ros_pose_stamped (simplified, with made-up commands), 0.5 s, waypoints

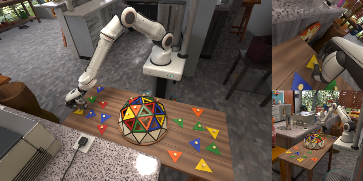R 606 -448 25, 2 0 -100, 28 -96 0, 13, tips 24 42 154, 25 91 156, 9 62 105, -14 57 94, -30 55 84. Base. Camera 1008 186 789, -65 -29 -70, -36 93 -4
pose: {position: {x: 0.6064, y: -0.4481, z: 0.0255}, orientation: {x: 0.990, y: 0.142, z: 0.008, w: 0.001}}
gripper: {position: 0.0133}
thumb: {thumb_x: 0.0240, thumb_y: 0.0420, thumb_z: 0.1544}
index: {index_x: 0.0247, index_y: 0.0915, index_z: 0.1564}
middle: {middle_x: 0.0092, middle_y: 0.0617, middle_z: 0.1050}
ring: {ring_x: -0.0138, ring_y: 0.0572, ring_z: 0.0939}
little: {little_x: -0.0304, little_y: 0.0552, little_z: 0.0844}
base: {forward: 0.0000, left: 0.0000, turn_left: 0.000}

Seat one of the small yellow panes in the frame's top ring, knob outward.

pose: {position: {x: 0.6080, y: -0.4478, z: 0.0093}, orientation: {x: 0.990, y: 0.142, z: 0.008, w: 0.001}}
gripper: {position: 0.0070}
thumb: {thumb_x: 0.0240, thumb_y: 0.0470, thumb_z: 0.1544}
index: {index_x: 0.0247, index_y: 0.0865, index_z: 0.1564}
middle: {middle_x: 0.0092, middle_y: 0.0614, middle_z: 0.1044}
ring: {ring_x: -0.0139, ring_y: 0.0566, ring_z: 0.0938}
little: {little_x: -0.0299, little_y: 0.0552, little_z: 0.0843}
